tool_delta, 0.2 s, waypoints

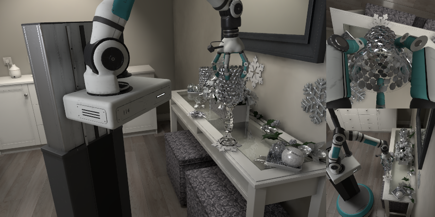R 276 216 1033, 6 100 4, 49 -6 87, 91, tips 0 -53 146, 50 -16 146, 31 43 146, -32 44 146, -51 -17 146. Camera 558, -2 33 94, 100 5 0

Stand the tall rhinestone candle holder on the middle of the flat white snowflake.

R500500509500500500485t500523494i469514490m478472489r522470489l533514490
